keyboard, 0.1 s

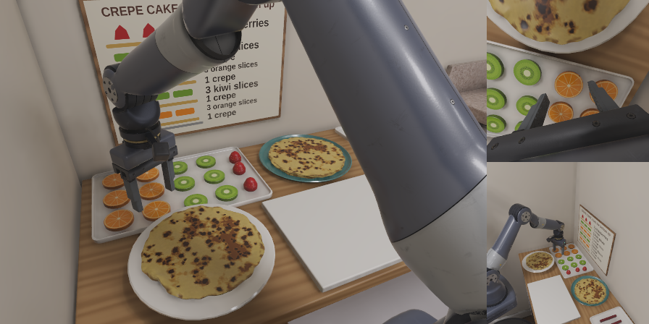R -179 387 494, 1 100 0, -60 0 -80, 70. Base. Camera 437, 0 53 85, 100 1 0

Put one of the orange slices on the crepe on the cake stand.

> f5 s1
